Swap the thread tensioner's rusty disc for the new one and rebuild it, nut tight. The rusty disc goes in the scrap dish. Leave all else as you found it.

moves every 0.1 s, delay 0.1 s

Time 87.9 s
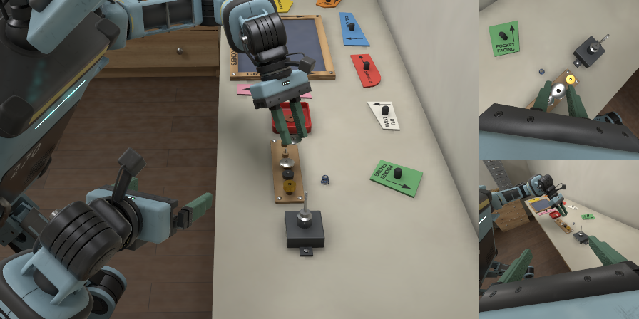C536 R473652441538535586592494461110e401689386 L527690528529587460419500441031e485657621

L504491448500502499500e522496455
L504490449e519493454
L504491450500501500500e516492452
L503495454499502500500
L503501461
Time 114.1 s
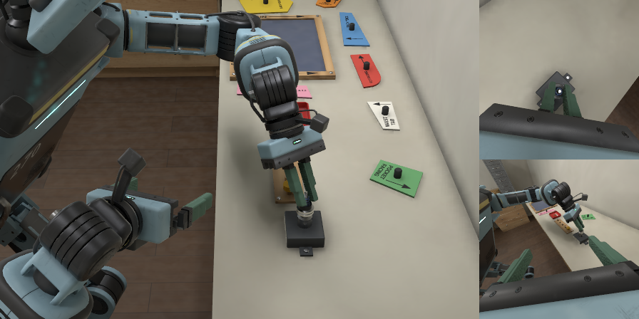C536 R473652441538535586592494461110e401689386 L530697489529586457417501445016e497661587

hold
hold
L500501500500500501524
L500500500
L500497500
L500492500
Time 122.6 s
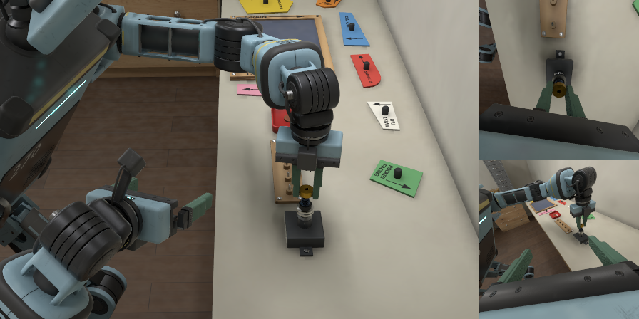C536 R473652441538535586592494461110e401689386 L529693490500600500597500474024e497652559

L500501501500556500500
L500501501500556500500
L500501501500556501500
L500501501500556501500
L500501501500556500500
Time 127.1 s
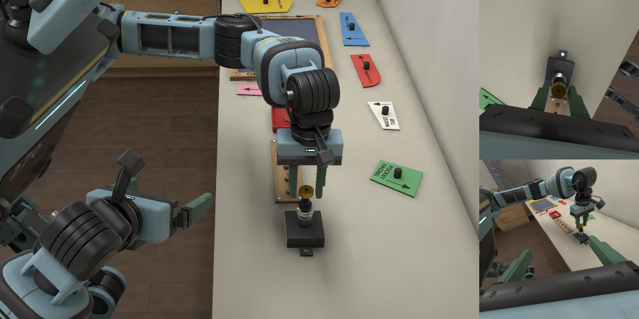C536 R473652441538535586592494461110e401689386 L529693490500600500400500490035e498650560

L501499500500445500500
L500500500500445500500
L500500500500444500500
L500500500500444500500
L500500500500445500500
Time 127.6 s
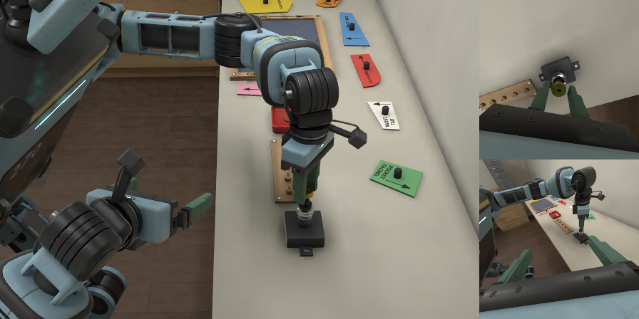C536 R473652441538535586592494461110e401689386 L529693490500600500456500410035e498650560

L500500500500445500500
L500500500500445500500
L500500500500444500500
L500500500500445500500
L500500500500445500500
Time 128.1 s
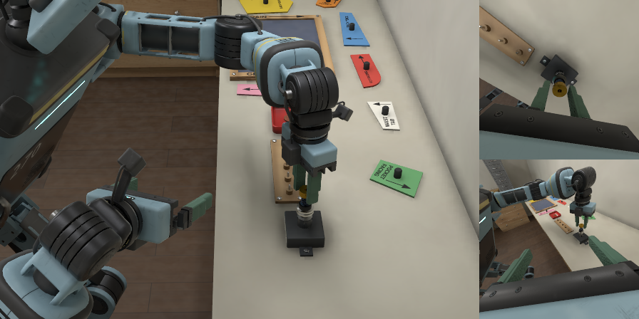C536 R473652441538535586592494461110e401689386 L529693490500600500554500416035e498651560

L500500500501445500500
L500500500501444500500
L500500500500448500500
L500500500499467500500
hold
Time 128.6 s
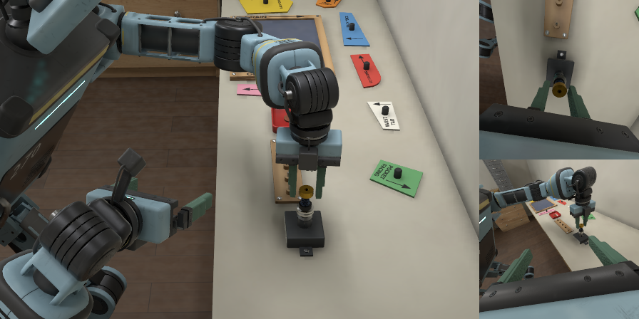C536 R473652441538535586592494461110e401689386 L529693490500600500600500500035e497652559

hold
hold
L500500500500500500465
hold
hold
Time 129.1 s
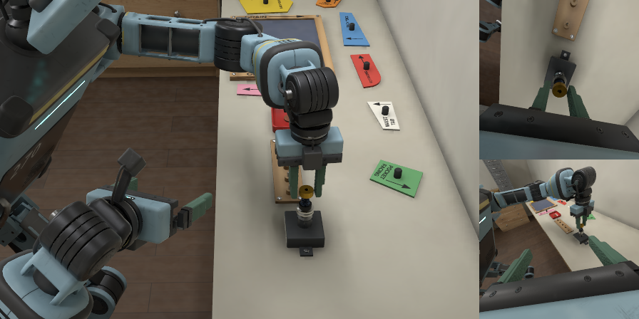C536 R473652441538535586592494461110e401689386 L529693490500600500599500511026e497653559

hold
hold
hold
L499500500500523501500
L499500500500547501500
L499500500500556500500
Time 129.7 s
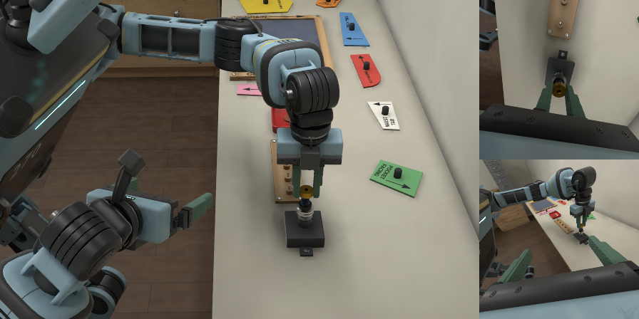C536 R473652441538535586592494461110e401689386 L529693491500600500599500488024e497652559

L499500500500557500500
L499500500500557500500
L499500500500557500500
L499500500500557500500
L499500500500557500500
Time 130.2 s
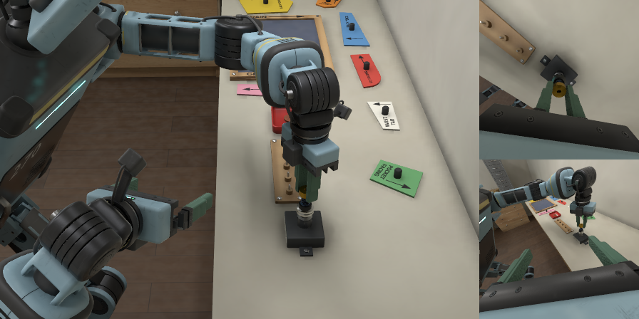C536 R473652441538535586592494461110e401689386 L529693490500600500540500408024e497651560

L499501500500557500500
L499501500500557500500
L499501500500557500500
L499501500500557500500
L499501500500558500500
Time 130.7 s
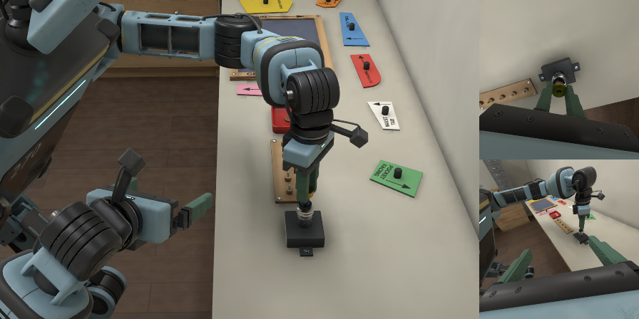C536 R473652441538535586592494461110e401689386 L529693490500600500441500419024e497650560

L499501500500557500500
L499501500500557501500
L499501500500557501500
L499501500500557500500
L499501500500557500500
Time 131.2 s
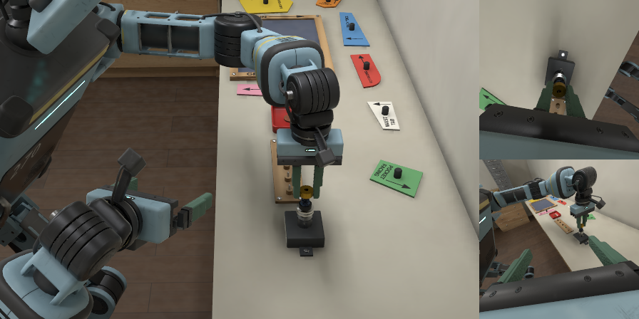C536 R473652441538535586592494461110e401689386 L529693490500600500401500510024e497650559

L499501500500557500500
L499501500500556500500
L499501500500556501500
L499501500500557501500
L499501500500557500500
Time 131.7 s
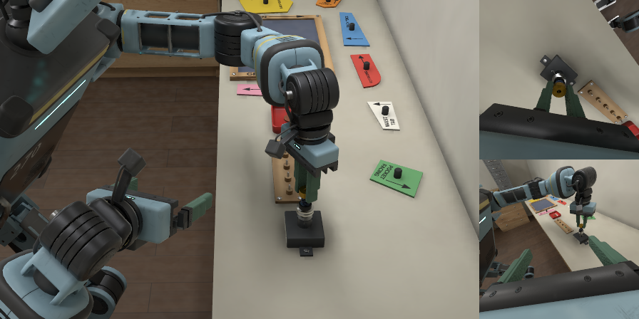C536 R473652441538535586592494461110e401689386 L529693490500600500459500591024e497649560

L499501500500556500500
L499501500500556501500
L499501500500557501500
L499501500500557501500
L499501500500553500500
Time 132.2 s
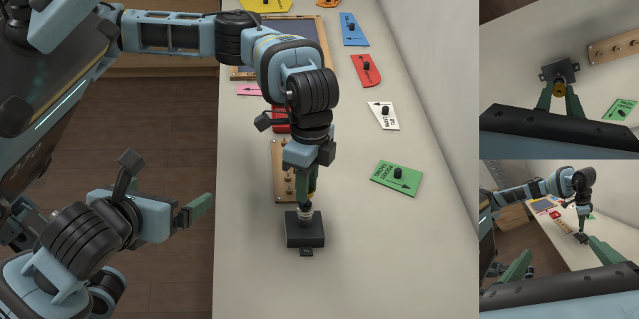C536 R473652441538535586592494461110e401689386 L529693490500600500558500581024e498649560

L499501500500534500500
hold
hold
hold
L499501500500493501511
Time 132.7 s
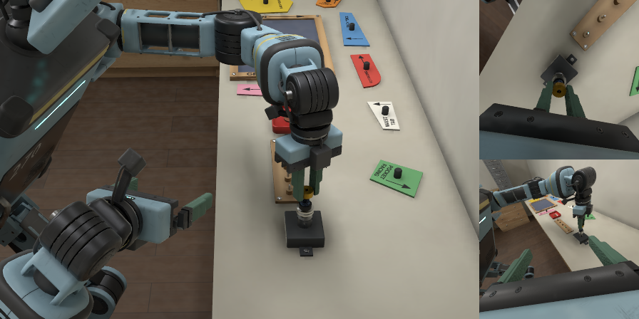C536 R473652441538535586592494461110e401689386 L529693490501600500586500552024e498649560

L499501500500484501500
L500500500500467500500
L501499500500453500500
L501500500500446500500
L500500500501445500500
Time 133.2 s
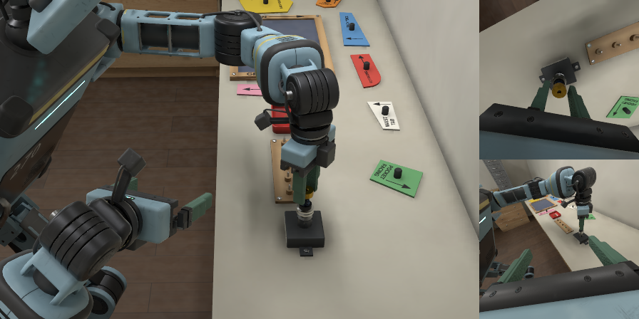C536 R473652441538535586592494461110e401689386 L529693490500600500547500588035e498649560

L500500500501445500500
L500500500500444500500
L500500500500444500500
L500500500500445500500
L500500500500445500500
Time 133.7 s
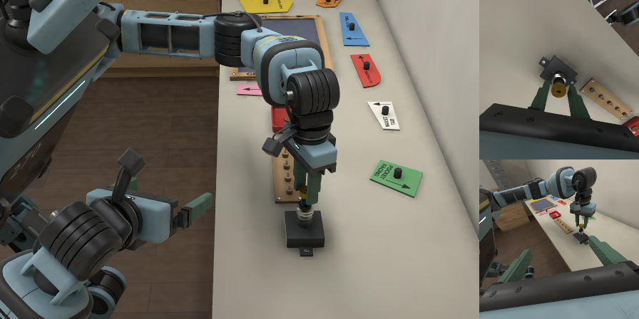C536 R473652441538535586592494461110e401689386 L529693490500600500449500586035e498650560

L500500500500445500500
L500500500501444500500
L500500500501444500500
L500500500500445499500
L500500500500445499500
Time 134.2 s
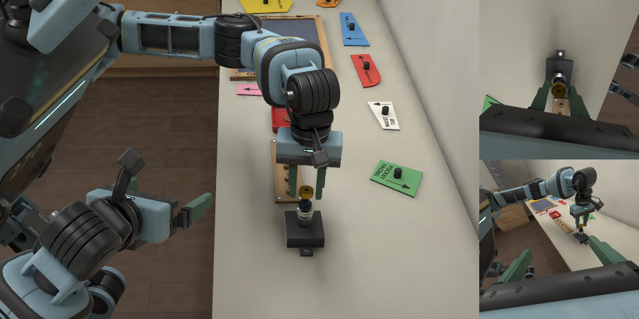C536 R473652441538535586592494461110e401689386 L529693490500600500400500501035e497650559

L500500500500445500500
L500500500500445500500e500498500
L500500500500445500500
L500500500500444500500
L500501500500445500500
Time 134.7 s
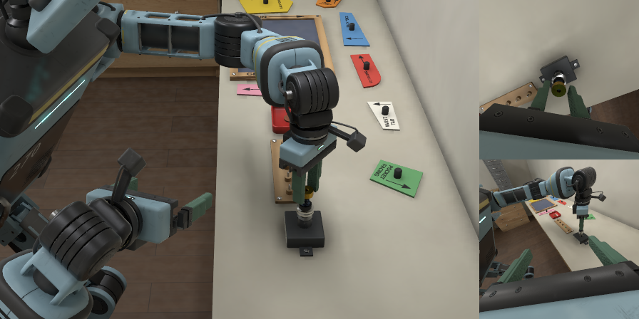C536 R473652441538535586592494461110e401689386 L529693490500600500447500416035e497650560

L500500500500445500500
L500500500500445500500
L500500500501444500500
L500500500501444500500
L500500500500445500500
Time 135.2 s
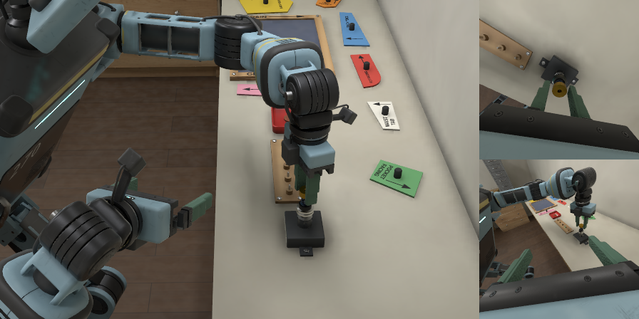C536 R473652441538535586592494461110e401689386 L529693490500600500544500410035e497651560

L500500500500445500500
L500500500500445500500
L500500500500445500500
L500500500500448500500
L500500500500467500500
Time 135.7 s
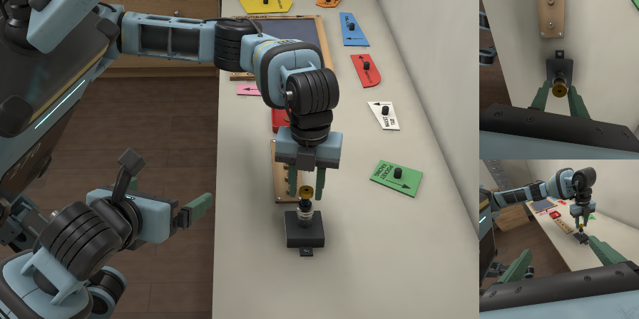C536 R473652441538535586592494461110e401689386 L529693490500600500599500490035e497652559

L500500500500488500500
hold
hold
L500500500500500500465
hold
hold
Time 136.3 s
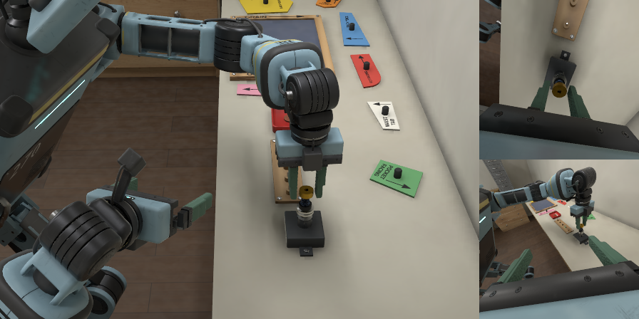C536 R473652441538535586592494461110e401689386 L529693490500600500600500510030e497653559

hold
hold
hold
L499500500500523500500
L499500500500547500500
L499500500500556500500
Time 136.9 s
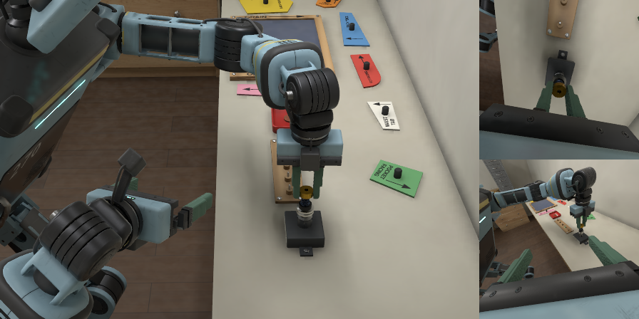C536 R473652441538535586592494461110e401689386 L529693490500600500599500488025e497653559

L499500500500557500500
L499500500500557500500
L499500500500558500500
L499500500500557500500
L499500499500557500500
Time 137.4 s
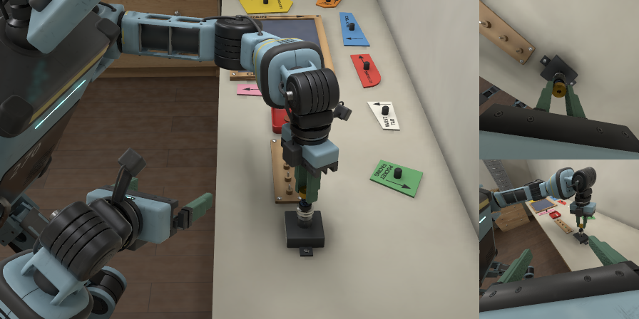C536 R473652441538535586592494461110e401689386 L529693490500600500540500408025e497651560

L499500499500558501500
L499500499500558501500
L499500499500557500500
L499500499500557500500
L499500499500557500500
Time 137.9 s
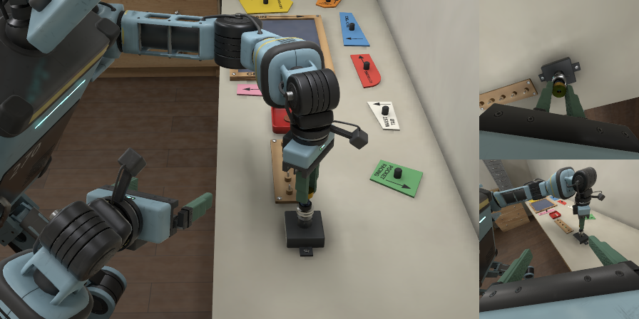C536 R473652441538535586592494461110e401689386 L529693490500600500441500419025e497651559

L499500499500557500500
L499500499500557501500
L499500499500556501500
L499500499499557500500
L499501499499557501500
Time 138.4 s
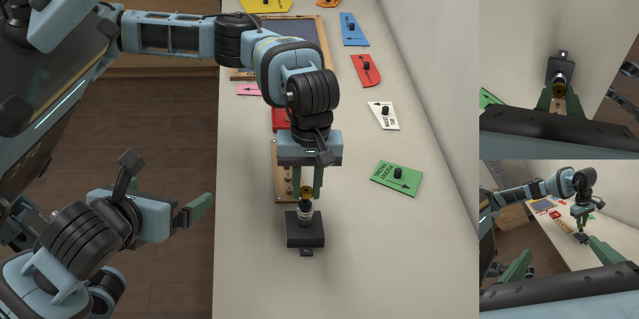C536 R473652441538535586592494461110e401689386 L529693490500600501401500510025e497650559

L499501500500557501500
L499501500500557500500
L499501500500557500500
L499501500500557501500
L499501500500557501500
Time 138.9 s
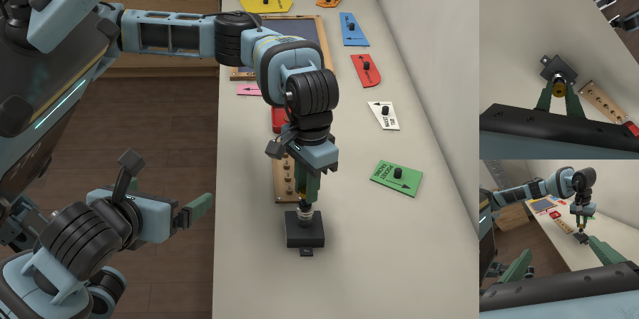C536 R473652441538535586592494461110e401689386 L529693490501600500459500591024e497649560

L499501500500557501500
L499501500500556501500
L499501500500556501500
L499501500500557500500
L499501500500553500500
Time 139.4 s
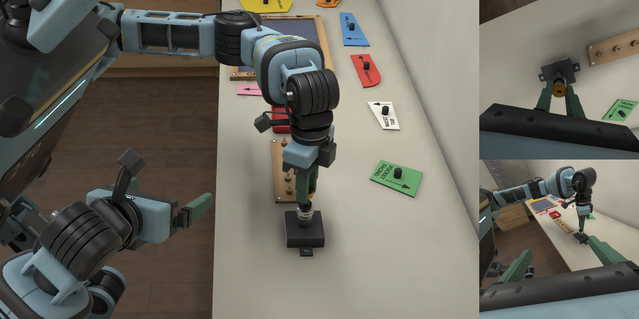C536 R473652441538535586592494461110e401689386 L529693490500600500558500581024e497649560

L499501500500533501500
L499501500500513501500
hold
hold
L499501500500492500511
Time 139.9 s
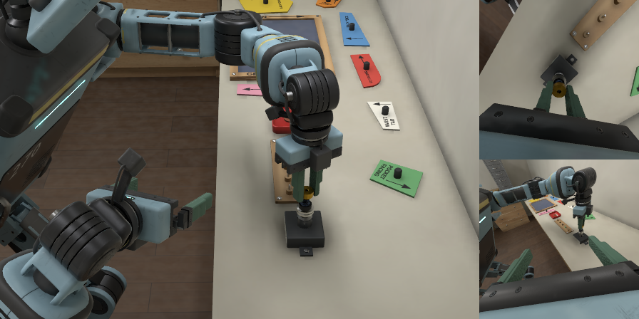C536 R473652441538535586592494461110e401689386 L529693490500600500586500551024e497649560

L499501500500483500500
L500500500500467500500
L500499500500453500500
L500500500500446500500
L500500500500445500500
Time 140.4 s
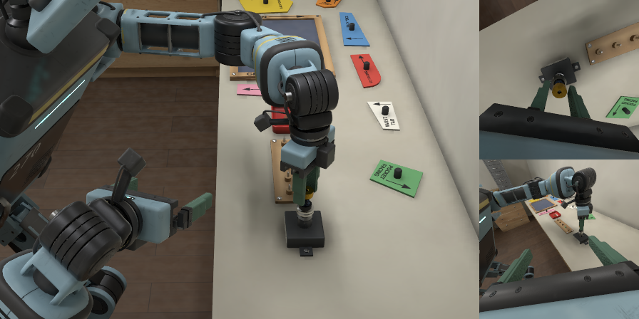C536 R473652441538535586592494461110e401689386 L529694490500600500546500589035e497649560

L500500500500444500500
L500500500500445500500
L500500500500445500500
L500500500500444500500
L500500500500444500500
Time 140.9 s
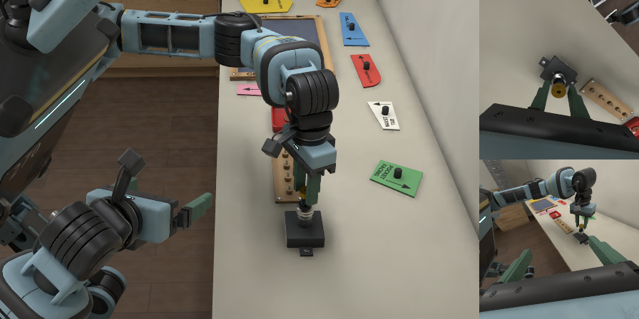C536 R473652441538535586592494461110e401689386 L529694490500600500448500586035e497650560

L500500500500445500500
L500500500500445500500
L500500500500445500500
L500500500501445500500
L500500501501445500500
